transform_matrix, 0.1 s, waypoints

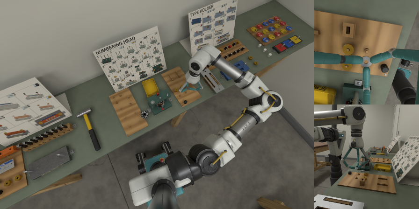R 463 -364 54, 0 0 -100, -97 22 0, 16, tips 0 -14 166, 13 7 167, -13 7 166. Camera 142 -30 868, 34 -12 -93, -35 -94 0
matrix: -0.222 -0.975 -0.003 0.463 -0.975 0.222 -0.004 -0.364 0.004 0.002 -1.000 0.054; gripper: 0.016; thumb: 0.000 -0.014 0.166; index: 0.013 0.007 0.167; middle: -0.013 0.007 0.166

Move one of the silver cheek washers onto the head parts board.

matrix: -0.222 -0.975 -0.002 0.462 -0.975 0.222 -0.004 -0.363 0.004 0.001 -1.000 0.010; gripper: 0.002; thumb: 0.000 -0.005 0.161; index: 0.002 0.000 0.160; middle: -0.002 0.000 0.160
